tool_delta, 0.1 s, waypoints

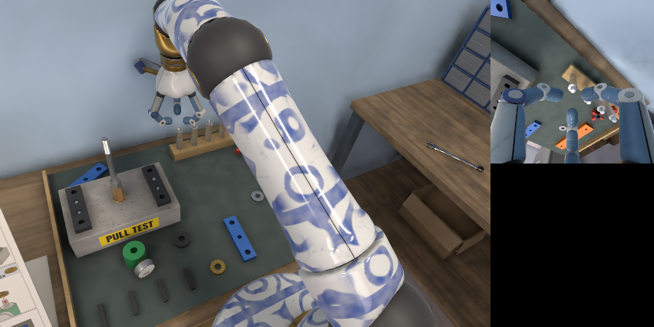R -102 542 637, 1 100 -1, 78 0 62, 30, tips 0 -23 133, 20 11 133, -20 12 132. Base. Camera 1453, 8 73 68, 99 -11 0

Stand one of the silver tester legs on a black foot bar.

R500500529500500500499t500500500i500500500m501501500
